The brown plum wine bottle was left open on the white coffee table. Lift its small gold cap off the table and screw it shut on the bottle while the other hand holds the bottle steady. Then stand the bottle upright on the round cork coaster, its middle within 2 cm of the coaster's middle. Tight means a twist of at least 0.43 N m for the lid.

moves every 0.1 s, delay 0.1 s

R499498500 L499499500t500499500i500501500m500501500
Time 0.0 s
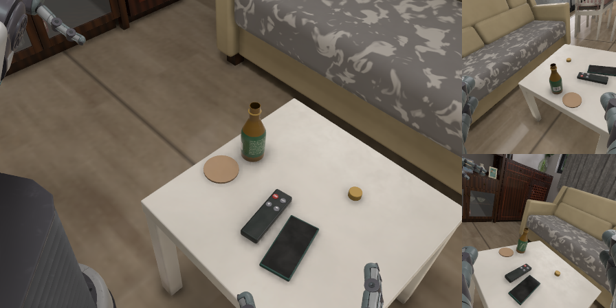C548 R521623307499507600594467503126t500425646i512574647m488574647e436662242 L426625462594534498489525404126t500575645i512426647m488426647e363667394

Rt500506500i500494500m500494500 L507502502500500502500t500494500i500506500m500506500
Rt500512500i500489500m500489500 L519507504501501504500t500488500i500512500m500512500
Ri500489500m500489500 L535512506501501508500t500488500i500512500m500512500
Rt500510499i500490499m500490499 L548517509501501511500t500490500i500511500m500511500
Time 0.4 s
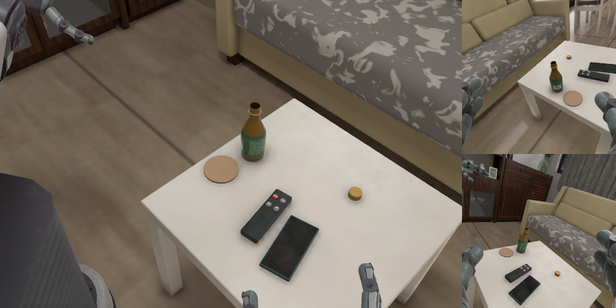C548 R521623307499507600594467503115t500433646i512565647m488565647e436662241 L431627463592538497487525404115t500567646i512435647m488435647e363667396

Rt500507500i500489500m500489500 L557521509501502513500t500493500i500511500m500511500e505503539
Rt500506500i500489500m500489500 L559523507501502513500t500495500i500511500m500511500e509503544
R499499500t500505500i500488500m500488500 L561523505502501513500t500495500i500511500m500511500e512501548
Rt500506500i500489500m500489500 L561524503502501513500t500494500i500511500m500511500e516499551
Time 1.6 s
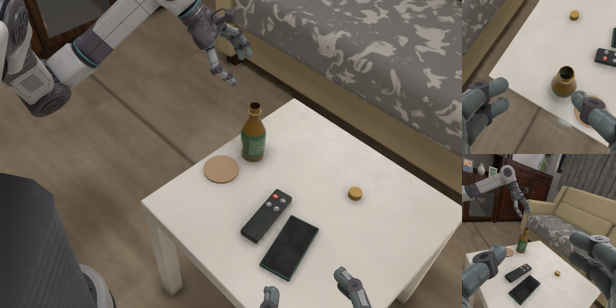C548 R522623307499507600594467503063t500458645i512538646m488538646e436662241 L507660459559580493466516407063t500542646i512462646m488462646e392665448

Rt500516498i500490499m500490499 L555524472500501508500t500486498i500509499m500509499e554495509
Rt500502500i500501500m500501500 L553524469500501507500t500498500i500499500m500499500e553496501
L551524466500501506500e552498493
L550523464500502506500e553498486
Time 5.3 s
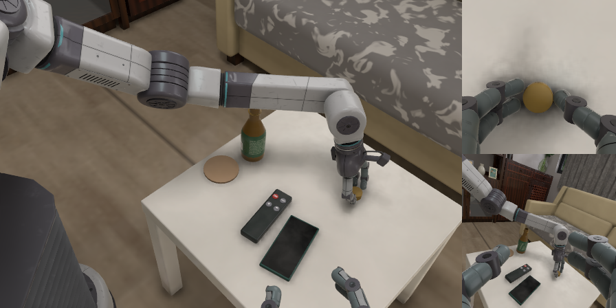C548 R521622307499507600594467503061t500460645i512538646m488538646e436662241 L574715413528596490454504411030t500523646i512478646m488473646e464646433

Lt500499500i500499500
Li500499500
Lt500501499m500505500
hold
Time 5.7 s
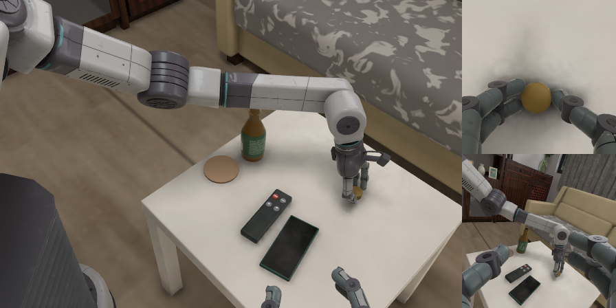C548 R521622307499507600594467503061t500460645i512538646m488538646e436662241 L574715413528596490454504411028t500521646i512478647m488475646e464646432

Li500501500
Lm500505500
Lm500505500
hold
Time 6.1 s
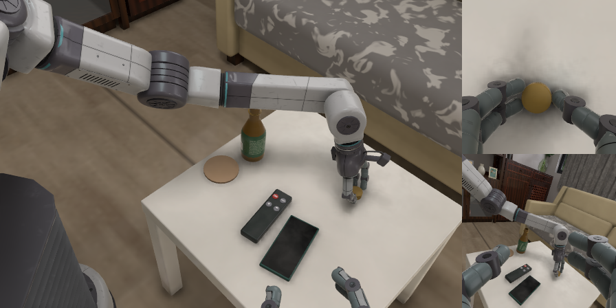C548 R521622307499507600594467503061t500460645i512538646m488538646e436662241 L574715413528596490454504411028t500522645i512478647m488476647e464646433

Lm500505500
Lm500506500
hold
Lm500506500
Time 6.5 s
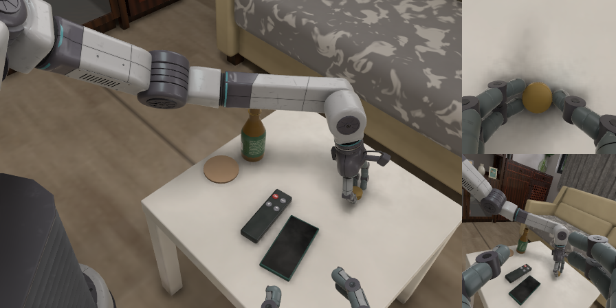C548 R521622307499507600594467503061t500460645i512538646m488538646e436662241 L574715413528596490454504411027t500522645i512478647m488478647e464646433

Lt500496499i500504499m500504499
Lt500491497i500508497m500508497
L497501499t500486495i500512496m500512495
L494491500499498501500m500512496
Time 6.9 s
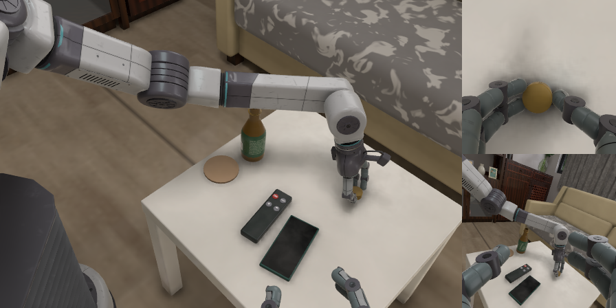C548 R521622307499507600594467503061t500460645i512538646m488538646e436662241 L574715413528596490454504411025t500521645i512480646m488479647e464646433

L490478503499495501500
L482463509500491500500t500491497i500506498m500508498
L471455515500488500500m500507498
L461453519500487500500t500489497i500507498m500508498e470506530
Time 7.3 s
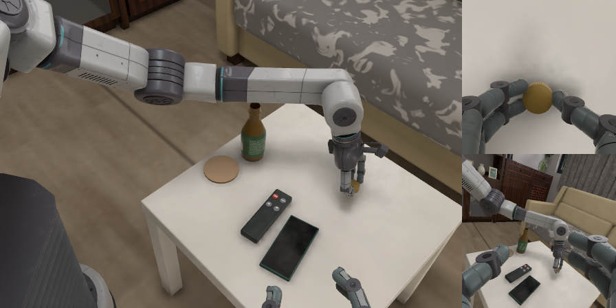C548 R521622307499507600594467503061t500460645i512538646m488538646e436663241 L570707414528596491461503408023t500521645i512481646m488480646e460647438

L456454521500486500500t500488496i500508498m500510497
L453457522500486500500t500487496i500509498
L452459523500486501500
L450461523499487501500i500509497e468495528
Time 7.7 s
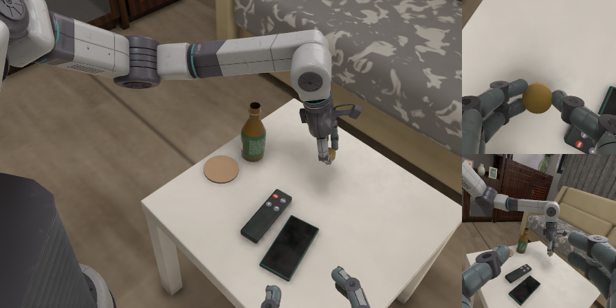C548 R521622307499507600594467503061t500460645i512538646m488538646e436662241 L553688423530595497479504402023t500520645i512480646m488480646e446649453

L450464524499487501500e467494525
L447469526500486501500e463491526
L445473527500486501500e460488525
L446481526500488501500e457489522
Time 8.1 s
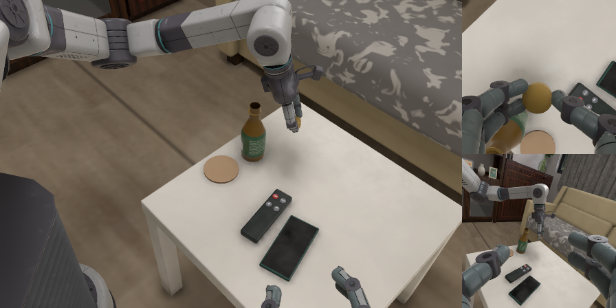C548 R521622307499507600594467503061t500460645i512538646m488538646e436662241 L532674434530595502499503400023t500520645i512481646m488480646e430645466

L451489523500490501500e458491516
L461496518500492501500e466495509
L472500514500494501500
L484501508
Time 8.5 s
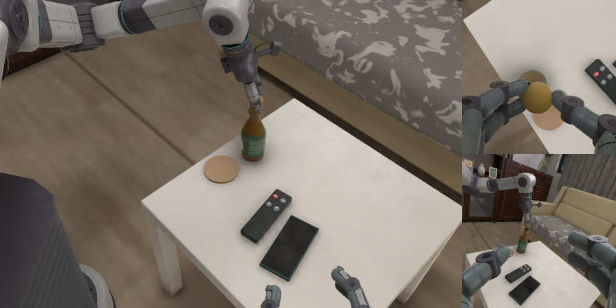C548 R521622307499507600594467503061t500460645i512538646m488538646e436662241 L513669444529595507514503401023t500520645i512481646m488480646e412641473

Lt500489496i500508498
L498499500t500492497i500506498m500507498
hold
hold
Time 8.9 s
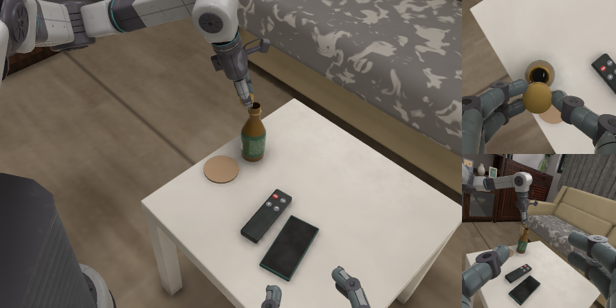C548 R521622307499507600594467503061t500460645i512538646m488538646e436662241 L509669446528596507516503401023t500520645i512481646m488480646e408641474

L503499500501500501500
L507500501502500501500
L510502501502500501500
L510504501502500501500
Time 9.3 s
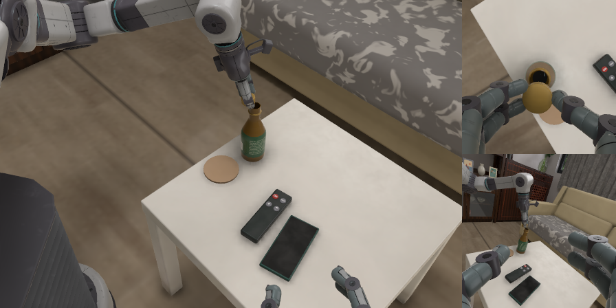C548 R521622307499507600594467503061t500460645i512538646m488538646e436662241 L510670446527596509516504401024t500521645i512481646m488480646e410641474

L507504501
L504504500
L501503500
hold
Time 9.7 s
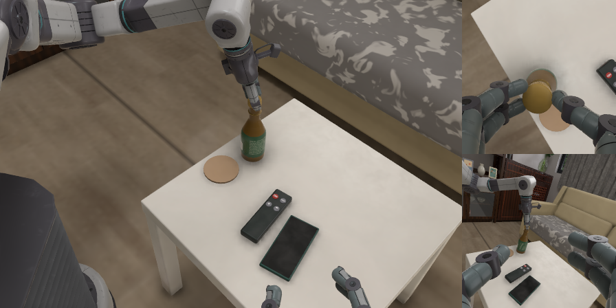C548 R521622307499507600594467503061t500460645i512538646m488538646e436662241 L514672447526596510516506401024t500521645i512481646m488480646e413640474

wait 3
L499498499
hold
hold
L498498499
L499498499
hold
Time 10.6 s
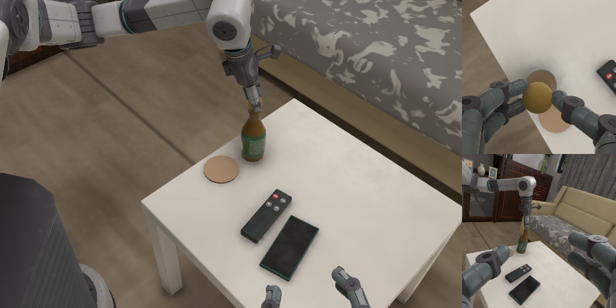C548 R521622307499507600594467503061t500460645i512538646m488538646e436662241 L514673447526596510516506401024t500521645i512481646m488480646e413640474

L499500500
L499502500
L499503500
L499504499
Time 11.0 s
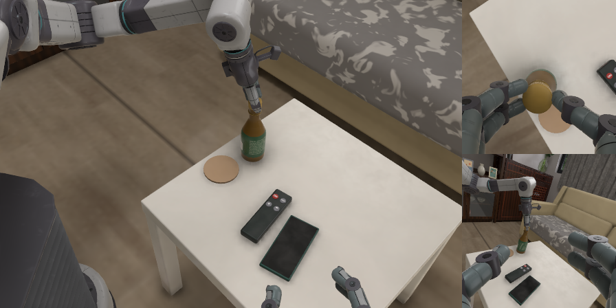C548 R521622307499507600594467503061t500460645i512538646m488538646e436662241 L514673447526596510516506401024t500521645i512481646m488480646e413641474

L499504499
L499503500
L499501500
hold
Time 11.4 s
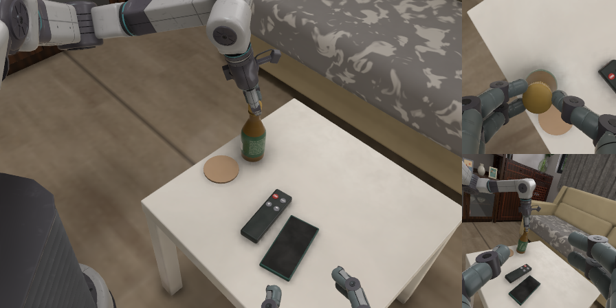C548 R521622307499507600594467503061t500460645i512538646m488538646e436662241 L514676447526596510516506401024t500521645i512480646m488480646e413641474

Lt500490496i500507498m500508498
Lt500488496i500508498m500509498
Lt500490496m500508498
Lt500496499i500503499m500504499
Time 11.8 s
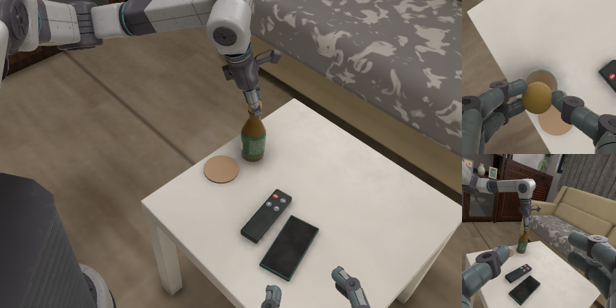C548 R521622307499507600594467503061t500460645i512538646m488538646e436662241 L514676447526596510516506401023t500520645i512480646m488480646e413641474

L498498499t500501500i500499500m500499500
Lt500502500
L498496499t500502500i500498500m500498500
L494487499500500496500t500502500i500498500m500498500e494501499
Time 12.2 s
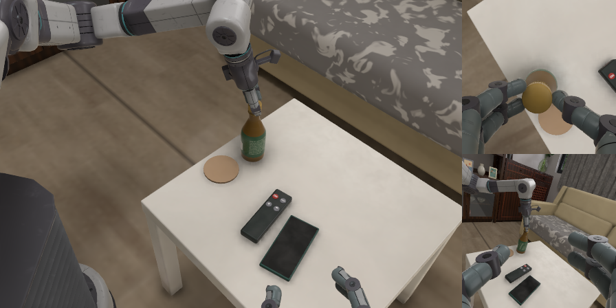C548 R521622307499507600594467503061t500460645i512538646m488538646e436662241 L514676447526596510516506401026t500522645i512479647m488478647e413641474

L487476498500501492500t500504500i500495500m500495500e481501500
L476476496500502486500t500510500i500489500m500490500e461514491
L466484495501503482500t500515501i500485500m500486500e441531473
L460494496501503480500t500518501i500482500m500483500e425534458
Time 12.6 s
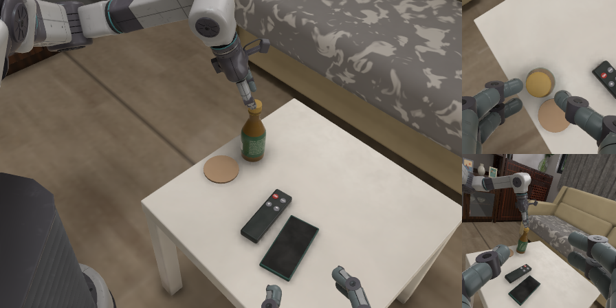C548 R521622307499507600594467503061t500460645i512538646m488538646e436662241 L509668446537592509515504401036t500527645i512474647m488473647e403643473

L461502497501503477500t500519500i500481500m500481500e413521448
L463513497502503475500t500514500e404507437
L473524498502503473500e414497428
L483533499502503472500e433493427
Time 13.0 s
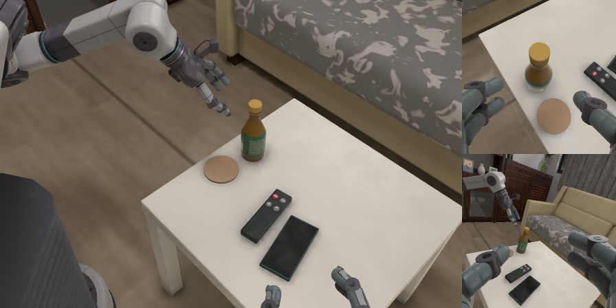C548 R521622307499507600594467503061t500460645i512538646m488538646e436663241 L494669445565576508512501401077t500547646i512453647m488454647e366652452

L492538499502502474500e458489453
L499540499502502476500
L503540500502502478500
L505542501502501478500
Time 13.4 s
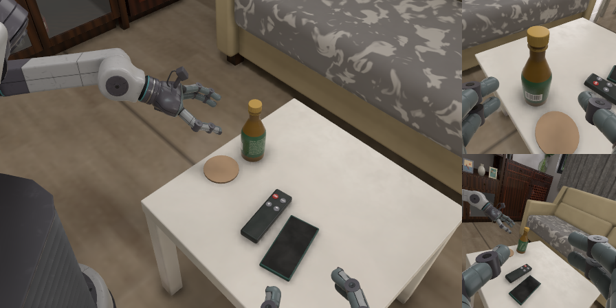C548 R521623307499507600594467503061t500460645i512538646m488538646e436663241 L490683445588547507508500400083t500551646i512450647m488451647e345647434

L505539501501501481500
L504529501501501485500
L503518500501501490500
hold
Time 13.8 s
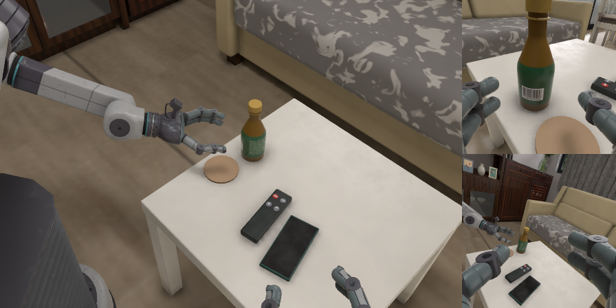C548 R521622307499507600594467503061t500460645i512538646m488538646e436663241 L493699445597522507507500400083t500551646i512450647m488451647e354640454

hold
L500498500
hold
L506500501t500493500i500505500m500505500
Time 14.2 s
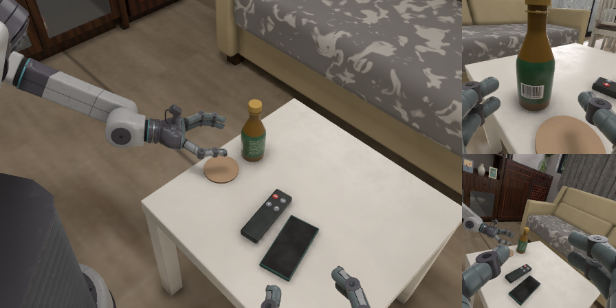C548 R521622307499507600594467503061t500460645i512538646m488538646e436663241 L493701445598518506506500400083t500551646i512450647m488451647e356641455

L517501503
L527502504500499500500
L530503504t500499500i500505500m500505500
L527503503i500505500m500505500
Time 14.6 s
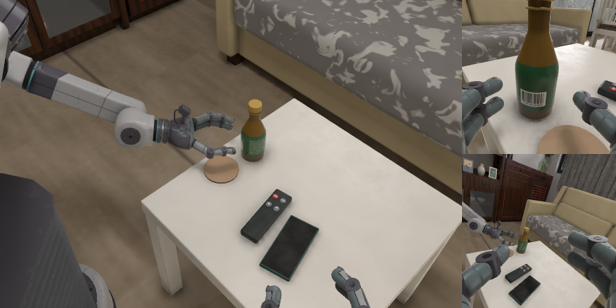C548 R521622307499507600594467503061t500460645i512538646m488538646e436663241 L500702446598518507507500400073t500545646i512455647m488455647e360646455

L523502503i500505500m500505500
L518502503t500498500i500505500m500505500
L513501502t500496500i500505500m500505500
L508500501i500505500m500505500
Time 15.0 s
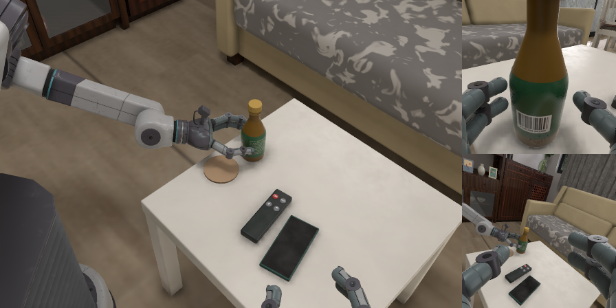C548 R521622307499507600594467503061t500460645i512538646m488538646e436663241 L510704447598518507507500400068t500545646i512460647m488460647e368652454

L503499500t500496500i500505500m500505500
Lt500495500i500505500m500505500
Li500500499m500501500
Lt500495500i500499500m500499500
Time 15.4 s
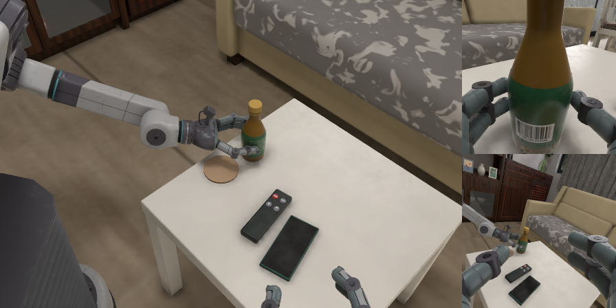C548 R521622307499507600594467503061t500460645i512538646m488538646e436663241 L512704448598518507507500400059t500540646i512464647m488464647e370653454

Lt500496499i500504499m500504499
Lt500485497i500515498m500515498
Lt500474493i500524495m500524495
Lt500470490i500527493m500526493
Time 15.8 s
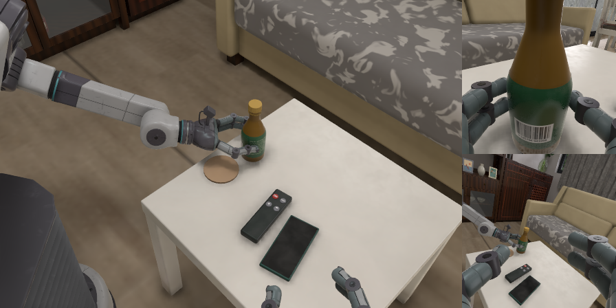C548 R521622307499507600594467503061t500460645i512538646m488538646e436663241 L512704448598518507507500400055t500536646i512464646m488464647e370653454

Lt500469490i500527493m500527493
hold
R495496503498500496500 L499494499
R488490511494499487500 L499486498
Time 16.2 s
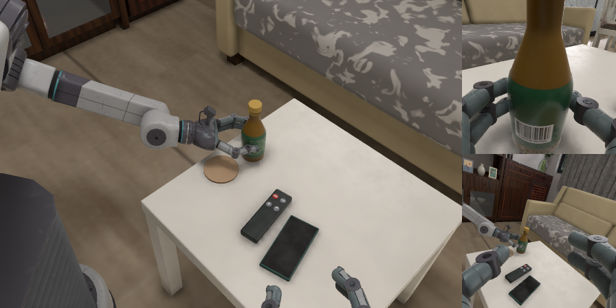C548 R521622307499507600594467503061t500460645i512538646m488538646e436663241 L513704448598518507507500400053t500536645i512465646m488465647e370653454

R480483521490496476500 L501476496
R473476531485493466500 L503468490500502499500
R470475537482490460500 L506465481500504499500
R471475540480486456500 L510466471500505499500
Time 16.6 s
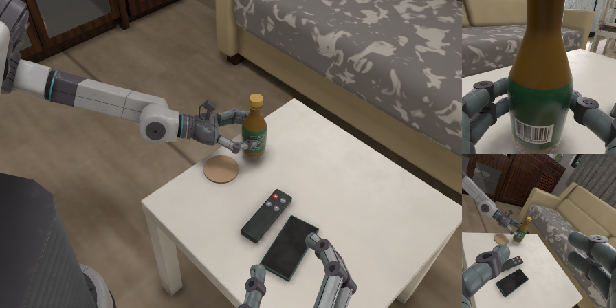C548 R514617316499522598579441514061t500460645i512538646m488538646e439661241 L513697446598518506506500400053t500536645i512465646m488466647e367653452

R475478540480483457500 L513471463500506499500
R480481538480480459500 L514478459500507500500
R484485538480476461500e543465518 L515484456500508500500
R490489538480473462500e542462524 L515488454501508500500
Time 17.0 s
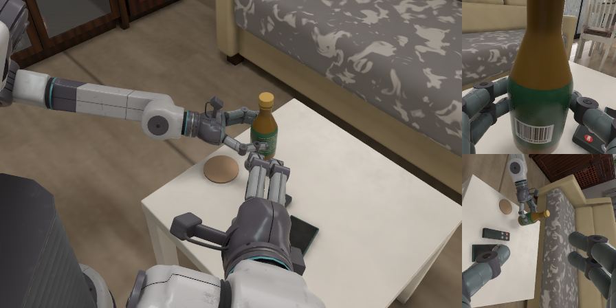C548 R504609333499551586524417550061t500460645i512538646m488538646e454650242 L518686431598518498498500400053t500536645i512465646m488466647e368658445

R498494537480470464500 L515490454500508499500
R506499535480467467500e538448517 L515492454500508499500
R516506533480465470500e533447518 L516493455500508500500
R527514530480464473500e527446520 L516492454500507500500
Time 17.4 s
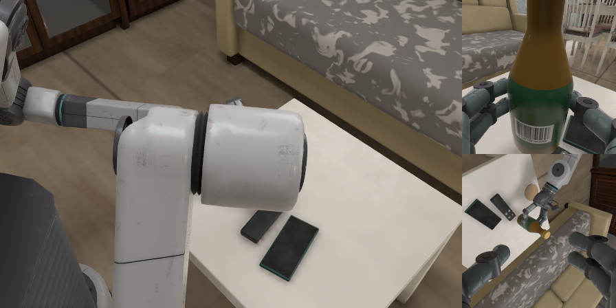C548 R503607348499576565457441568061t500460645i512538646m488538646e472631251 L525682411598517486486500401053t500536645i512465646m488466647e375665438

R537522528481462476500e522453528 L515492453500507500500
R545528525481461479500e517462537 L515492453500507500500
R548533523481461483500 L515493455500507500500
R548535523481459485500 L515492458500506500500
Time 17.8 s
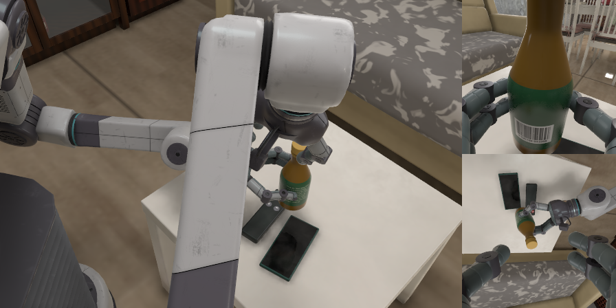C548 R519617360499592539411481541061t500460645i512538646m488538646e482611262 L532680391596518477476500403053t500536645i512465646m488466647e384672429

R543535521481458488500 L513492462500505500500
R534533517482461492500 L510493467500504500500
R524528512485467495500 L507494474500503500500
R512520506490476497500 L505495482500502500500
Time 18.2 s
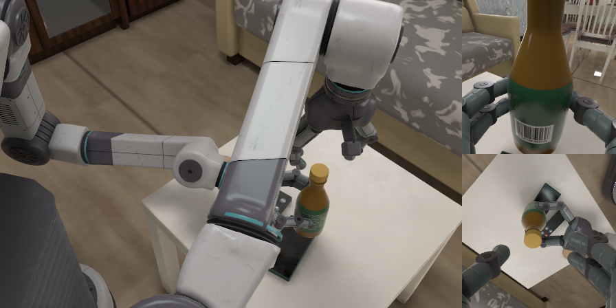C548 R537632368498599510401500485061t500460645i512538646m488538646e483599286 L538678375594518470469500405053t500536645i512465646m488466647e392676420

R505513502494485498500 L503495487
hold
hold
R498499500
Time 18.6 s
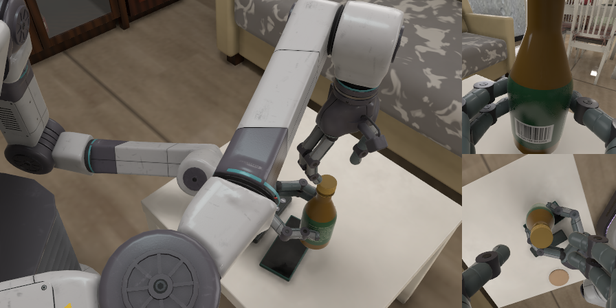C548 R541638369500600499408499462061t500460645i512538646m488538646e482597295 L539678369593518468468500405053t500536645i512465646m488466647e395677416

L499498500
hold
hold
hold
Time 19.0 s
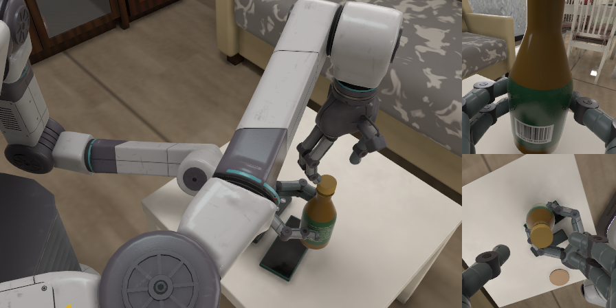C548 R541639369500600500408500462061t500460645i512538646m488538646e482597295 L539678370593518468468500405053t500536645i512465646m488466647e395677417

R497498499
hold
hold
R499499499
